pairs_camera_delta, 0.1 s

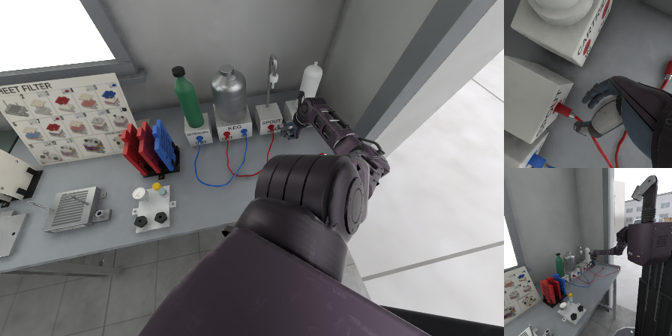R 119 -156 792, -80 14 59, 60 29 75, 32, tips 13 17 105, 20 62 105, 5 61 105, -8 34 51, -19 33 47. Base. Head -61 59. Camera 1482, 0 -52 -85

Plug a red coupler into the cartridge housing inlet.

position x=+9 y=+7 z=-18 rotation rx=+6.0 ry=+0.5 rz=-7.2 grip=-1 thumb thumb_x=+0 thumb_y=+0 thumb_z=+0 index index_x=+0 index_y=-1 index_z=+0 middle middle_x=+0 middle_y=+1 middle_z=+0 ring ring_x=+0 ring_y=+0 ring_z=+1 little little_x=+1 little_y=-1 little_z=+1 | base forward=+0 left=+0 turn_left=+0.0 | head pan=+0.1 tilt=+0.0
